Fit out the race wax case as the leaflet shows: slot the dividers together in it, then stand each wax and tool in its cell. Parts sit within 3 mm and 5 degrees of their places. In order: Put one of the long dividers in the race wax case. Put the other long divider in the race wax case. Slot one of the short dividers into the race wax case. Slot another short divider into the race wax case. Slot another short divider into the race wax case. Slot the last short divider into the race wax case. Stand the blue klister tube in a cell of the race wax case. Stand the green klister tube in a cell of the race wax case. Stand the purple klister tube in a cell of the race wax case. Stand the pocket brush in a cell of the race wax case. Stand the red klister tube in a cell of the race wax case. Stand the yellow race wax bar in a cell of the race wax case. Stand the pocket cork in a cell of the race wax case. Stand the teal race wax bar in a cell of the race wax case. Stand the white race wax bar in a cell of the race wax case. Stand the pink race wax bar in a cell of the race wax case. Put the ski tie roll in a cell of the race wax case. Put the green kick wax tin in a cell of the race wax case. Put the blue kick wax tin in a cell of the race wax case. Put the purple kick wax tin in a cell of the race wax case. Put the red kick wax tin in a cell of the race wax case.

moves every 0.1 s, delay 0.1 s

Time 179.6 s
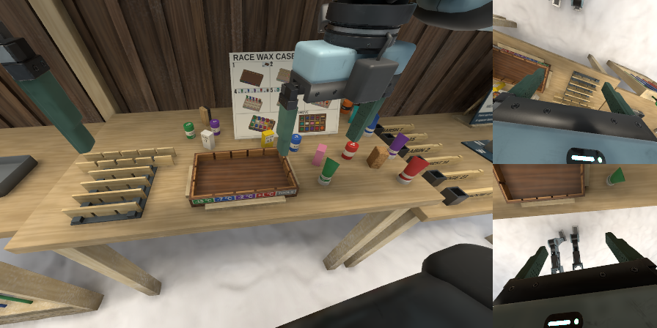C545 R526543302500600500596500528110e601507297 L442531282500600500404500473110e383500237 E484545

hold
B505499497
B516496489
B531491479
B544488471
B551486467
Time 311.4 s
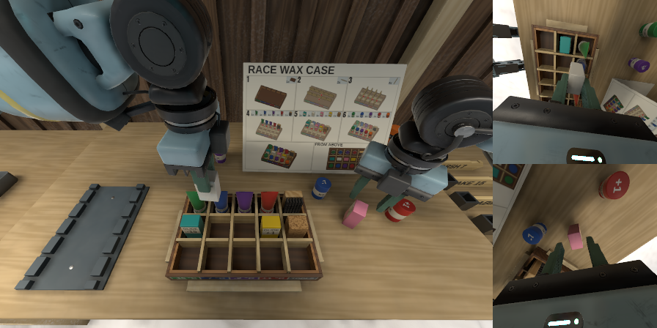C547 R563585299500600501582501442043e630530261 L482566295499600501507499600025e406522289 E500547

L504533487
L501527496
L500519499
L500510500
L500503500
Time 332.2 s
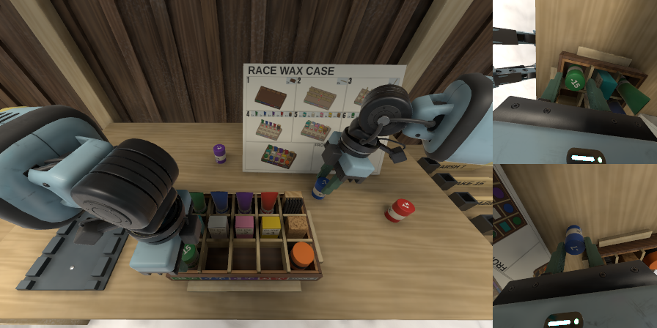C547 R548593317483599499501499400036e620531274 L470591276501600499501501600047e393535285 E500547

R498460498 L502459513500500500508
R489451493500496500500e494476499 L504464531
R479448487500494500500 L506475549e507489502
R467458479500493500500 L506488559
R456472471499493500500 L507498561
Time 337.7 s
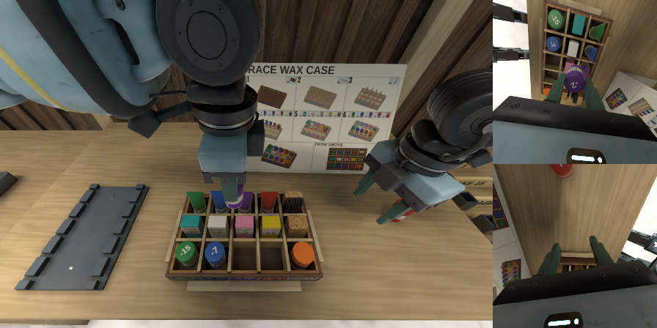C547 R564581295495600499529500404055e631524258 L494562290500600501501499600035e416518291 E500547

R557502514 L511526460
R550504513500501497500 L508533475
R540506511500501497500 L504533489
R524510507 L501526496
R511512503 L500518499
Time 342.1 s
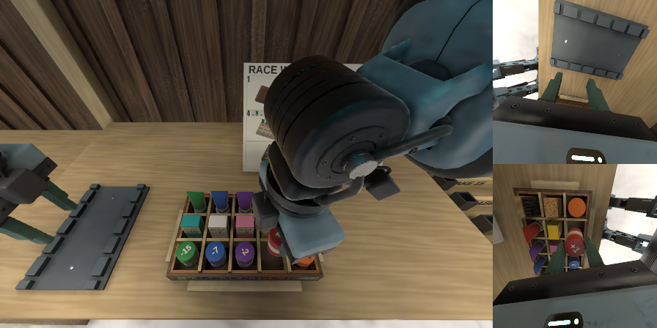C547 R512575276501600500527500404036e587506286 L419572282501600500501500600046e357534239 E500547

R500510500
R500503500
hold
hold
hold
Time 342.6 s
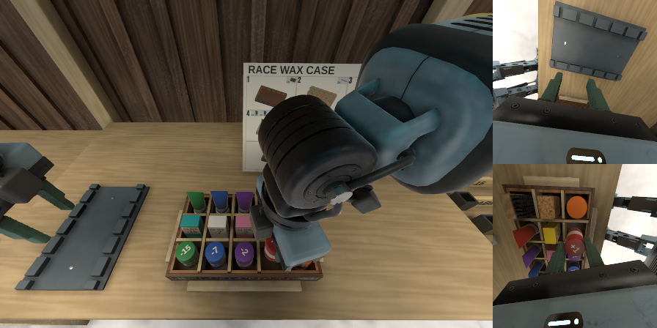C547 R511580275500600500527500404036e586509287 L419572282500600500501500600046e356535239 E500547

R500508500
R500517499499500501500
R500522499
R501523500
R500520500
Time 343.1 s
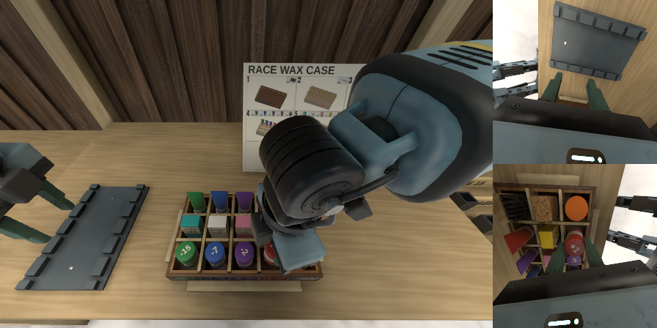C547 R511587275499600499527499404036e585514290 L419572282500600500501500600046e356535239 E500547

R500514500e494504502
R500508500
R500504500500500500511
hold
hold
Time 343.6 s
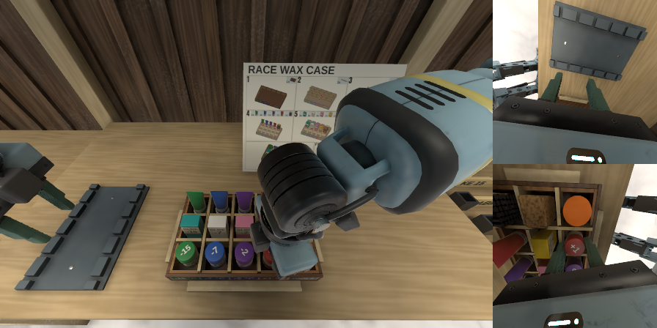C547 R511593275499600499527499404037e584516291 L419572282500600500501500600046e356535239 E500547

hold
hold
R500500500
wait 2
R500489500
R502478500
R513473501
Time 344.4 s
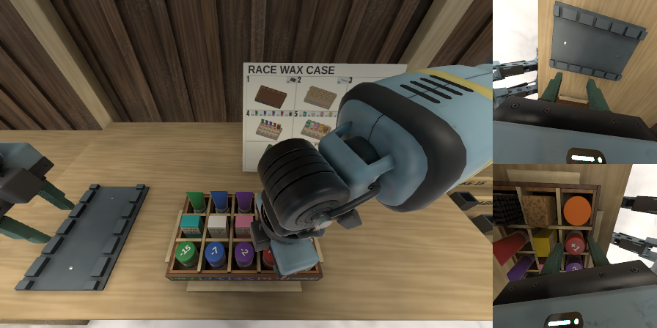C547 R512588275499600499527499404047e586513289 L419572282500600500501500600046e357535239 E500547

R528474502
R543479504
R553484505500500499540e556499468
R557489505501500499540
R558491505501500499540
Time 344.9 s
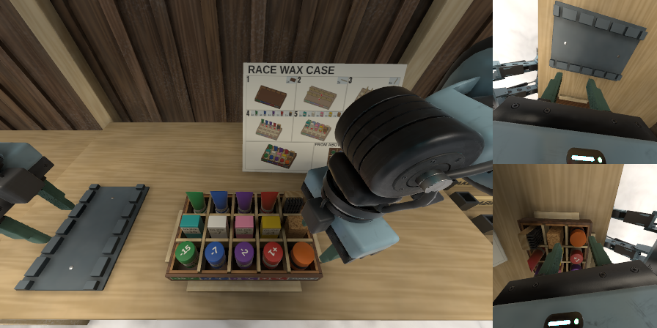C547 R535578278499600500527500404065e612513275 L419572282500600500501500600046e356535239 E500547

R558492505500500499540
R558492506500500499531e546518451
R556492505e539518450
R552493504
R544494504
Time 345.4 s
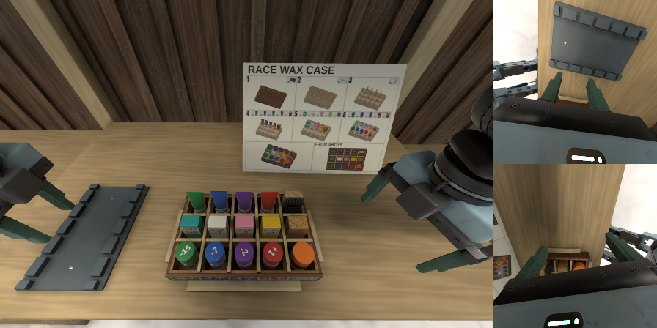C547 R562574280499600500527500404110e632521254 L419572282500600500501500600046e356535239 E500547

R537495504
R527496504
R518498503
R509499501
hold
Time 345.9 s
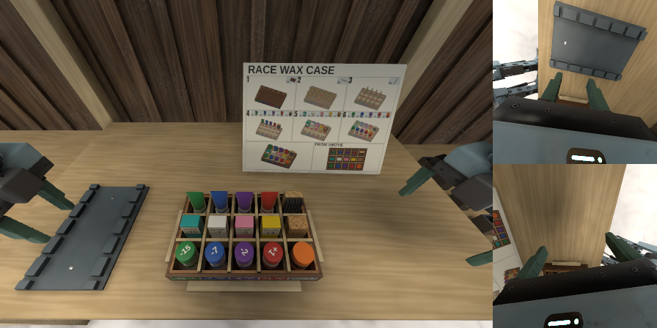C547 R578572282500600500527500404110e641529239 L419572282500600500501500600046e356535239 E500547

hold
hold
L513500504500500500484
L528499509
L542499515
L552499518500501500500
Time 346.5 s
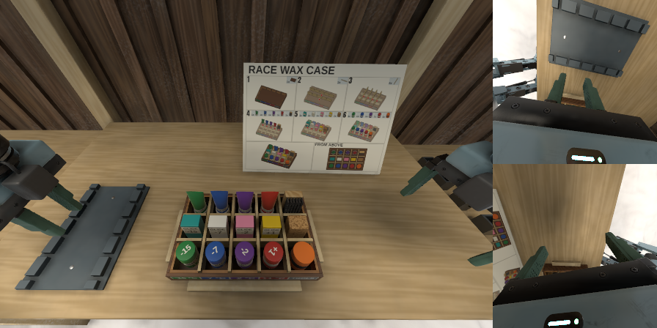C547 R578572282500600500527500404110e641529239 L424572284500600500501500600031e359533246 E500547

L557499519e539486556
L558499519e544486552
L558499519500500500500e547488547
L557499519e551490542
L556500519e552492536
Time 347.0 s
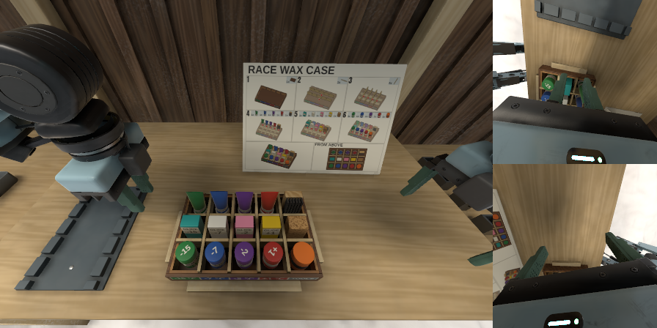C547 R578572282500600500527500404110e641529239 L455572294500600500502500600030e381527274 E500547

L553501518
L546504515
L536507512
L523510508
L511511505
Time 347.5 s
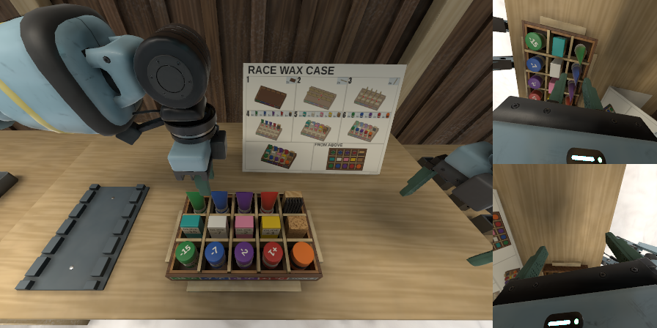C547 R578572282500600500527500404110e641529239 L481574302500600499502501600030e405525290 E500547

L504507502
hold
hold
hold
hold
L499509501500501500500
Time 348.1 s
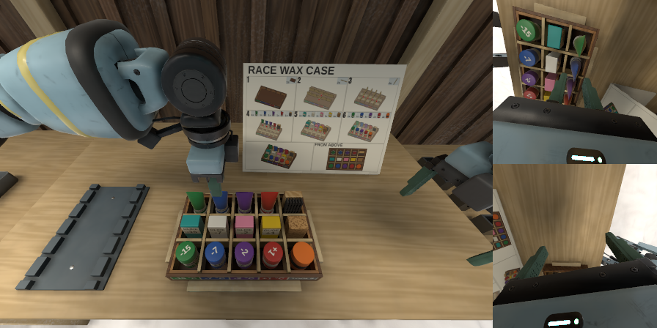C547 R578572282500600500527500404110e641529239 L484577304500600500502500600030e408527291 E500547

L499518502501502500500
L499522502e499508501
L499520501
L500515500
L500510500
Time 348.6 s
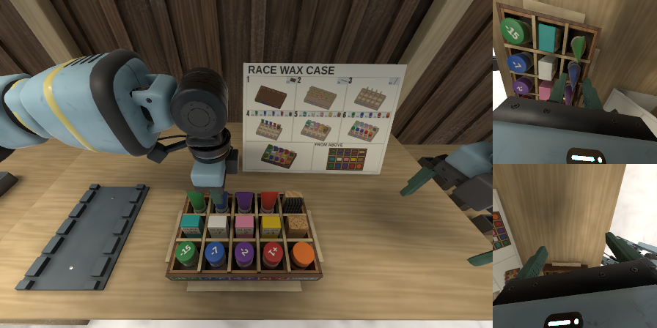C547 R578572282500600500527500404110e641529239 L484586304500600500503500600030e407531292 E500547

hold
L500501500
L500500500500500500480
hold
hold
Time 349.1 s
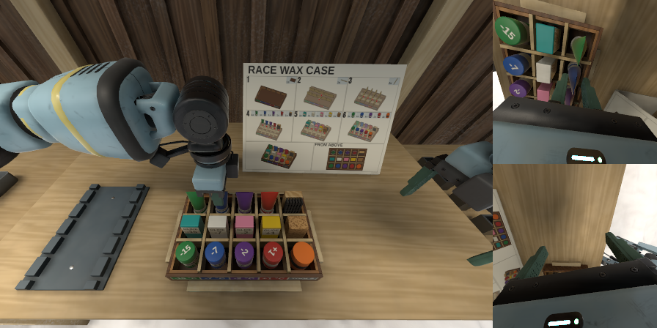C547 R578572282500600500527500404110e641529239 L484588304500600500503500600019e407532292 E500547

hold
L500500500500500500497
L500500500500500500497
L500500500500500500497
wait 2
L500496500
L500493500
L500494499500499500500
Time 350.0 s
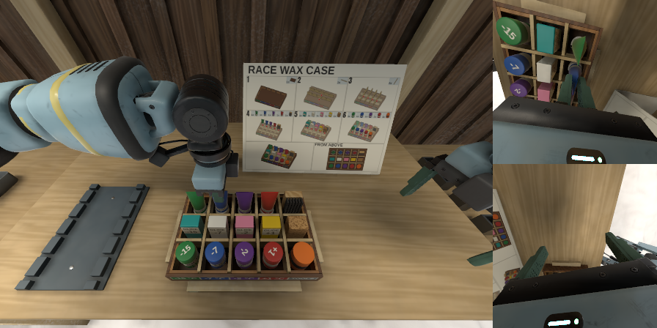C547 R578572282500600500527500404110e641529239 L484586304500600500503500600012e407532292 E500547

L500498497500497500500
L499502498
L499505500
L500506500
L500505500500500499511
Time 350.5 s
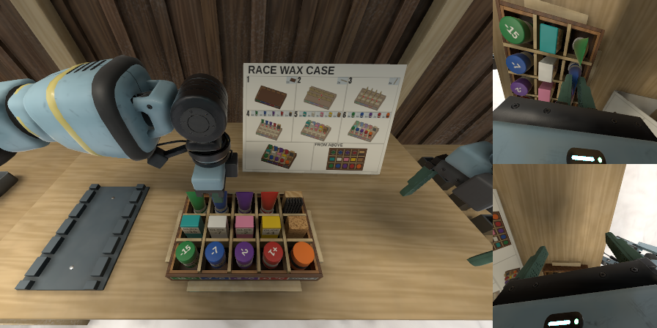C547 R578572282500600500527500404110e641529239 L484587304500600500501500600012e407532291 E500547

L500503500
L500501500500500500500
hold
hold
hold
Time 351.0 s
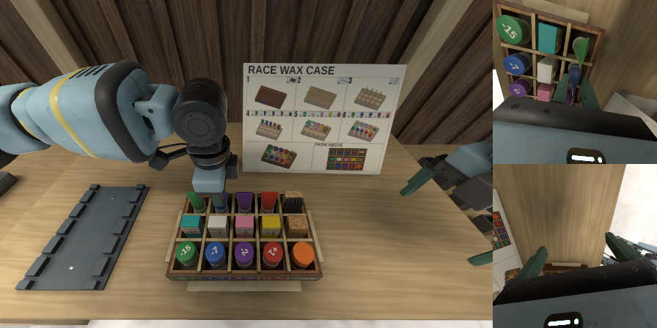C547 R578572282500600500527500404110e641529239 L484588303501600500501500600023e407533291 E500547

L500489500
L499478498
L493472492
L484472484500500500520e486484491
L475481476e475486486
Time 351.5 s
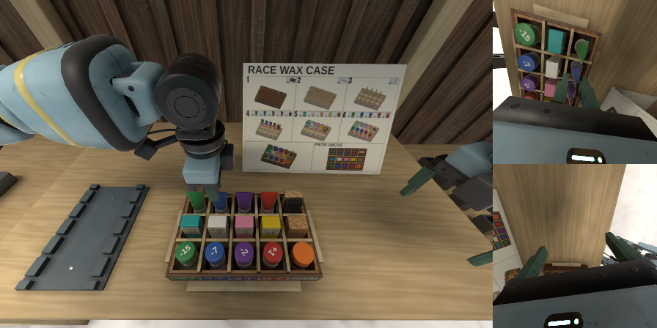C547 R578572282500600500527500404110e641529239 L482579301501600500501499600023e405529290 E500547

L470493472499501501500
L475508477
L485519486
L493520493
L498515498
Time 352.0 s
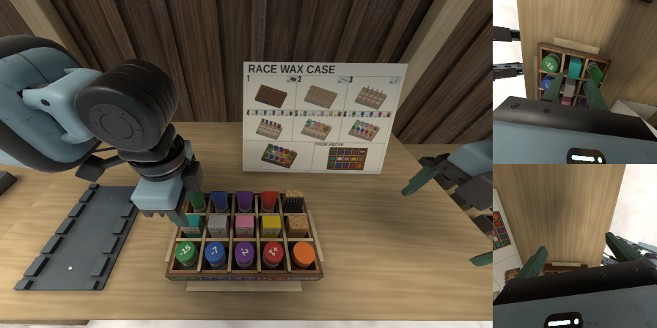C547 R578571282500600500527500404110e641529239 L470580290500600500502500600043e393528284 E500547

L500508500
hold
L500500500
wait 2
L500507500501499500500
L500515500
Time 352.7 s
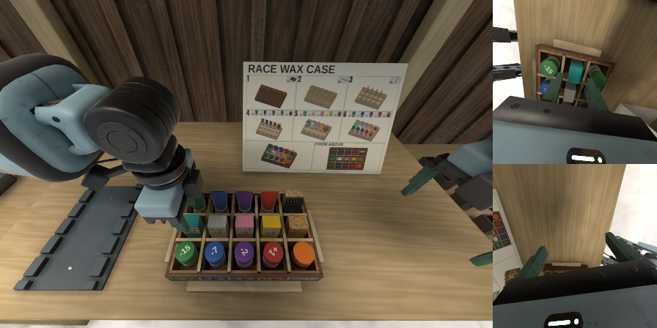C547 R578571282500600500527500404110e641529239 L470582290500600500502500600043e393529284 E500547

L499518501500499500500
L500517501
L500514500
L500510499
hold
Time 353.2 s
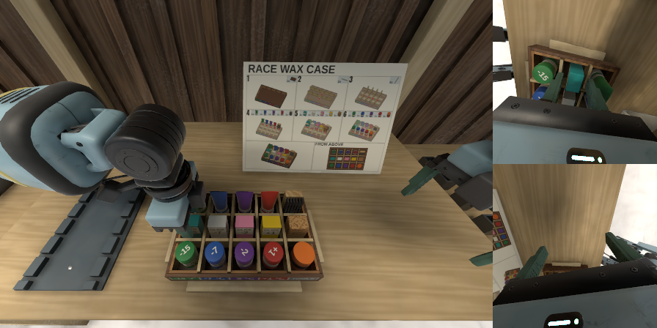C547 R578571282500600500527500404110e641529239 L470591290500600500500500600043e393534285 E500547

L500501500
L500500501500500500480
hold
hold
hold
